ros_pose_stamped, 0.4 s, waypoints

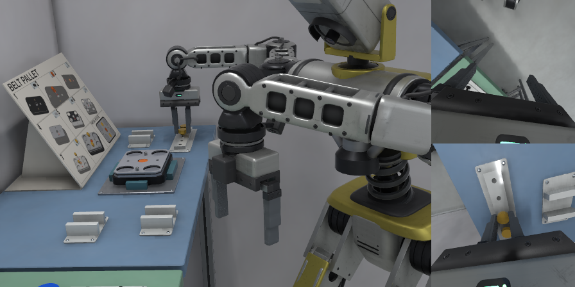R 79 -614 888, 0 0 -100, 77 -64 0, 24. L 437 128 982, 0 0 -100, 0 100 0, 110. Base. Camera 919 752 1373, -54 -78 -32, -81 59 -5
right_pose: {position: {x: 0.0787, y: -0.6139, z: 0.8884}, orientation: {x: 0.906, y: 0.423, z: 0.000, w: 0.002}}
right_gripper: {position: 0.0236}
left_pose: {position: {x: 0.4370, y: 0.1283, z: 0.9817}, orientation: {x: 0.000, y: 1.000, z: 0.000, w: 0.000}}
left_gripper: {position: 0.1100}
base: {forward: 0.0000, left: 0.0000, turn_left: 0.000}

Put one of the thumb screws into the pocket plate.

right_pose: {position: {x: 0.1033, y: -0.5998, z: 0.9416}, orientation: {x: 0.903, y: 0.431, z: 0.000, w: 0.002}}
right_gripper: {position: 0.0000}
left_pose: {position: {x: 0.4370, y: 0.1284, z: 0.9818}, orientation: {x: 0.000, y: 1.000, z: 0.000, w: 0.000}}
